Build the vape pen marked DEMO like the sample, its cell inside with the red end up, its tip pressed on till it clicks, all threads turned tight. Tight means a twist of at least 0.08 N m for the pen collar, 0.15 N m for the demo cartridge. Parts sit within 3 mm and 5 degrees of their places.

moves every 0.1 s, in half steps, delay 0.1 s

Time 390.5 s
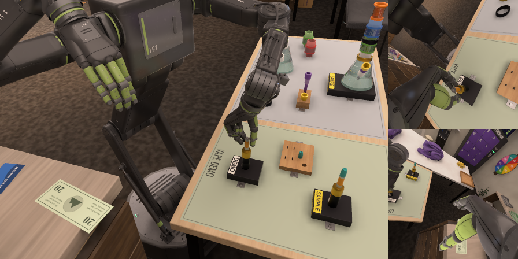C539 R455578381500600501572501430096t515488623i521606624m504606625r487607622l472604602e373571392 L529650419520596481568473432021t515471625i523435625m506434625r490459560l478460555e555583478

L498498499500390500500i500501500r500500502l500500502e527500532
L501498498499390502500r500500502
L501498498499392502500r500500502e528482535
Re503506497 L500498500500390500500l501500501
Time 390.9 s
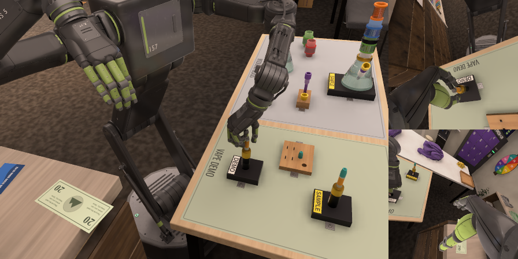C539 R454578381500600501572501430096t515488623i521606624m504606625r487607622l472604602e373571392 L529649419528596501596472505019t515470625i524437625m506436625r490460565l478460558e561583486

L502496501500394500500
L503492499497398501500l501501501
L501502503499402502500
L502498501499406502500
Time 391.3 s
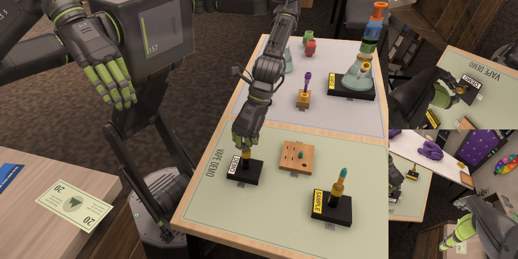C539 R454578381500600501572501430096t515488623i521606624m504606625r487607622l472604602e373572392 L529650419519596521564472572018t515470625i524437625m506436625r490460566l479460559e565576492

L504498502500406500500
L503498503500404500500e497494497
L501498503500404500500e500530496
L503500503500398500500
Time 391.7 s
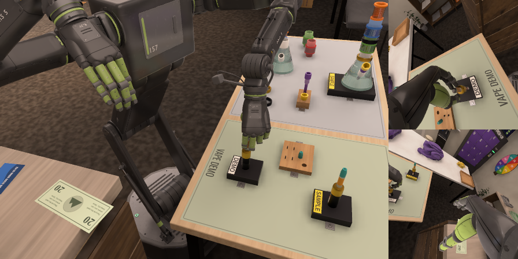C539 R454578381500600501572501430096t515488623i521606624m504606625r487607622l472604602e373572392 L529650419501596528501472596018t515470625i524437625m506436625r490460566l479461559e565570492

L505498504500390500500
L503496503500390500500
L502498505500388500500
L502498505500388500500e471508461
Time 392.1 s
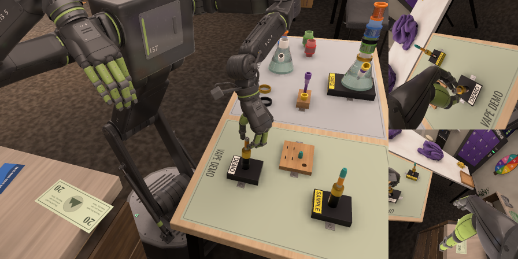C539 R455578381500600501572501430096t515488623i521606624m504606625r487607622l472604602e374572391 L529650419481596520432473568018t515470625i524437625m506436625r490460566l479461559e563575489

L501500507500390500500
L501498507498390499500
L499500508500390500500e474518469
L497498507500390500500e473508468
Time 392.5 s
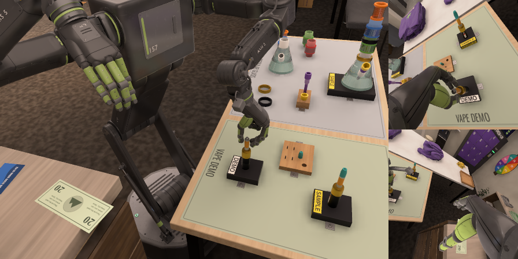C539 R454578381500600501572501430096t515488623i521606624m504606625r487607622l472604602e373572391 L529650419473596499404473496018t515470625i524437625m506436625r490460566l479461559e558578482

L498498505500402500500e475506473
L498498504500440500500
hold
hold
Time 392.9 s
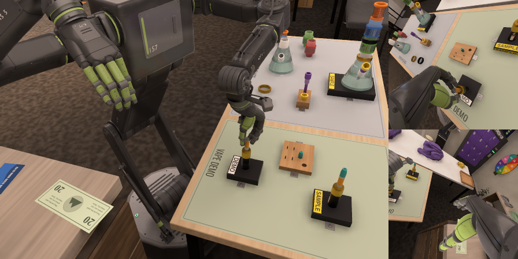C539 R454578381500600501572501430096t515488623i521606624m504606625r487607622l472604602e373571391 L529650419480596482427473437018t515470625i524437625m506436625r490460566l479461559e554579477

L501498503500500500500
hold
Lt500494500i500505500m500504500
hold
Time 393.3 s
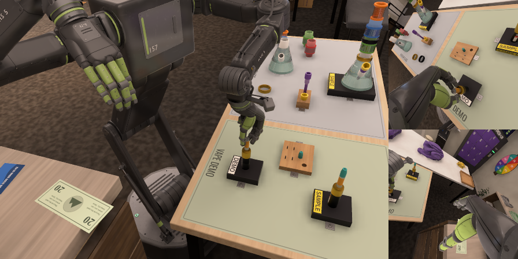C539 R454578381500600501572501430096t515488623i521606624m504606625r487607622l472604602e373571391 L529650419480596482428473436018t515470625i524437625m506436625r490460566l479461559e554579477

L501496503498504499500t500494500i500505500m500505500
L501496503498512499500t500494500i500506500m500505500
L501498503500526500500t500500499i500506500m501500500
L502498501500552500500t500495498i499502499m500502499
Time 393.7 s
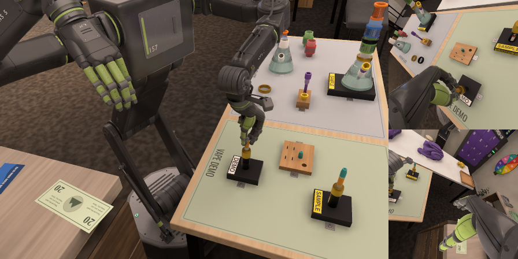C539 R454578381500600501572501430096t515488623i521606624m504606625r487607622l472604602e373571392 L529650419479596483425473439009t515465625i524442626m506441626r490460566l479461559e554579477

L503500499500578500500t500489496i499503498m500504498r500500498l500500498e512484512
L501498498500598500500t500486496i499503498m499505498r500500497
L501498498500610500500i499504498m500505498r500500497l501500497
L500498500500614500500t500488496m500506497r500500497e528486535
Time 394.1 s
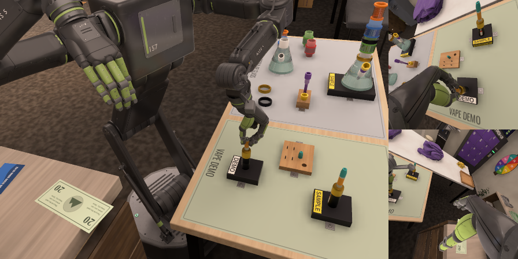C539 R454578381500600501572501430096t515488623i521606624m504606625r487607622l472604602e373571392 L529650419473596496405473487007t516464625i524444625m506441625r490460565l479461558e557576480

L500498500500618500500r500500497l501499497
L498498499500616500500t500486495r500500497e526488536
L498498499499614502500t500485495i499505499m500507497r500500497l500500498
L499498502499610502500t500483494i499506498m500508496r500500497l500500498
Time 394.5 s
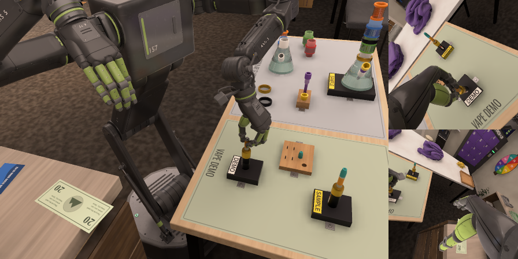C539 R454578381500600501572501430096t515488623i521606624m504606625r487607622l472604602e374572391 L529650419480596519428473564007t516464624i524444625m506441625r490460561l479460555e562574488

L499498502499608502500t499484494l500500498e514500522
L499498502500602500500r500499498l500499498e509492515
L499498502498596499500
L499498502500596500500
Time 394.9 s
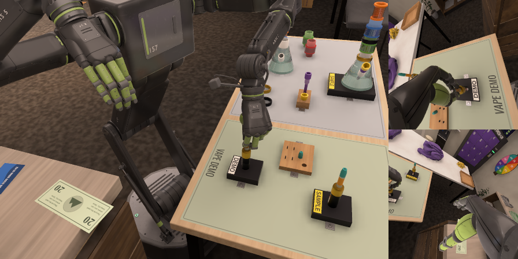C539 R454578381500600501572501430096t515488623i521606624m504606625r487607622l472604602e373572391 L529650419500596528497472596006t517464624i524444625m506440625r490460558l479460552e566573493

L499498502500596500500r499499499l500499499
L499498502499598502500
L500498504502600501500
L500498504502602501500r500498499
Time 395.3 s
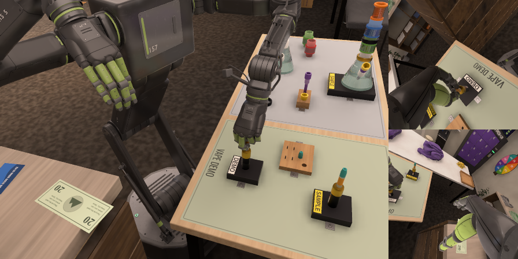C539 R454578381500600501572501430096t515488623i521606624m504606625r487607622l472604602e373572391 L529650419519596520562472573006t517464624i524444625m507440625r490459557l478459551e566579493

L500498504502608501500
L500498504502614501500e469516458
L499498506500616500500
L502498505500616500500
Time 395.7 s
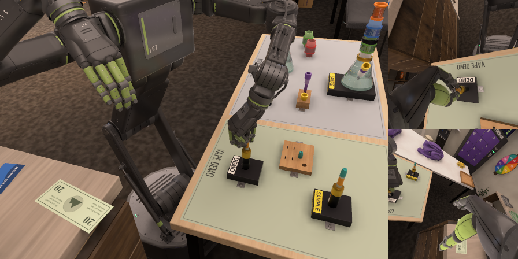C539 R454578381500600501572501430096t515488623i521606624m504606625r487607622l472604602e374572391 L529650419528596501596472505006t517463624i524443625m507440625r490457556l478459551e562585487

L502498505503616499500e462496457
L502498505501616498500t498485495m499510496
L502498505501616498500
L503498503501616498500e476486476
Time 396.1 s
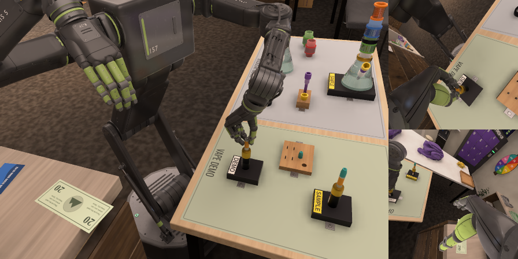C539 R454578381500600501572501430096t515488623i521606624m504606625r487607622l472604602e374572391 L529650419519596479566472430006t516463624i524443625m506440625r490457556l478459551e555585479

L503498503501616498500
L503498503501610498500
L501498503503572499500e491486491
Lt498486495i499504499m500509497
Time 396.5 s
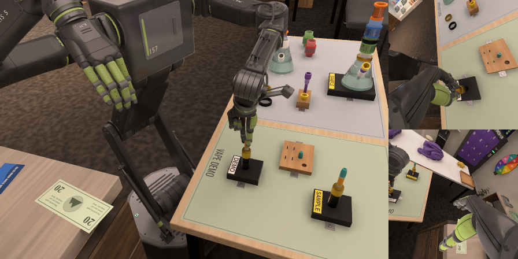C539 R454578381500600501572501430096t515488623i521606624m504606625r487607622l472604602e374572391 L529650419497596472490472405006t516463624i524444625m506440625r490457556l478459551e552582476

L498498504500504500500t498488496m500508497
Lt498490496i499503499m500507497
Lt498491497m500506498
Lt499496499i500501500m500502499
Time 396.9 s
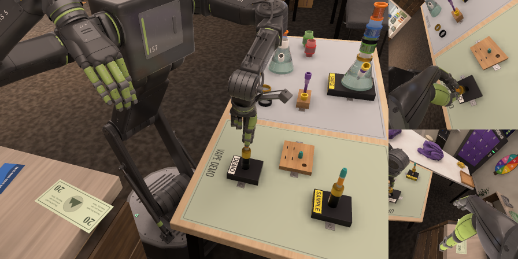C539 R455578381500600501572501430096t515488623i521606624m504606625r487607622l472604602e373572391 L529650419494596474479473406007t516464624i524444625m506440625r490457556l478459551e552581475

L499498502498494499500t500501500i500499500m500499500
L498498504498472499500t500502500i500497500m500497500
L497498503500446500500t500504500i500495500m500495500
L497498503500420500500t500504500m500495500
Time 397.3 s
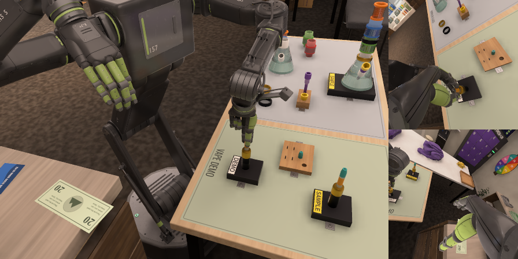C539 R454578381500600501572501430096t515488623i521606624m504606625r487607622l472604602e373572391 L529650419498596473493473404011t516466625i524441625m506439625r490457556l478459551e552581475

L497498503500402500500m500499500e509512510
L497498501499392502500t500502500i500498500r500501501l500501501
L497498501500390500500r500503503l501503503
L497496501500390500500r500502506l500502505e524504526
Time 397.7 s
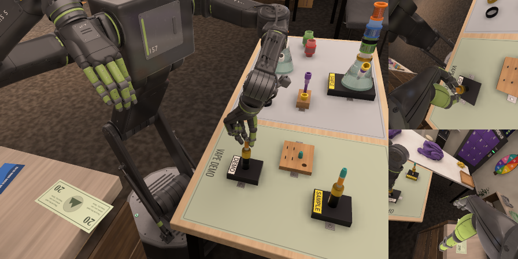C539 R454578381500600501572501430096t515488623i521606624m504606625r487607622l472604602e374572391 L529650419517596479559473424017t516469625i524438625m506436625r490458557l478459551e554585477

L498496499498390499500
L499498497498390499500r500500503l500500502
L500500500499392502500r500500502l500499503e530494535
L500498500499390502500r500500502
